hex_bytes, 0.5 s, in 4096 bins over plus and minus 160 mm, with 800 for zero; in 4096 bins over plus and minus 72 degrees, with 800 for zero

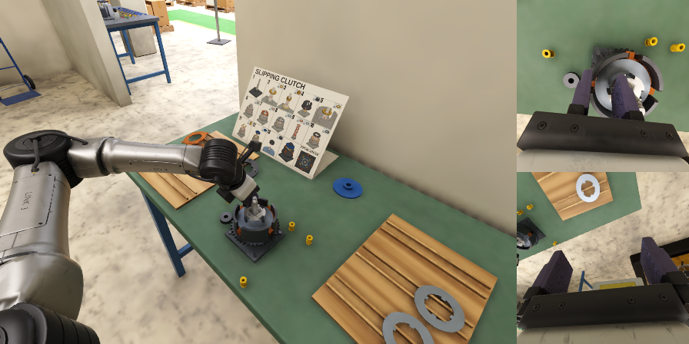R 320 175 109, 0 100 0, 51 0 -86, 94. L -31 480 462, 29 90 32, 70 3 -71, 29. Base. Camera 611, 0 65 76, 100 0 0

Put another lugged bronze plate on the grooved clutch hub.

8008008008008008000008EA7A75E98188007CE931800800800
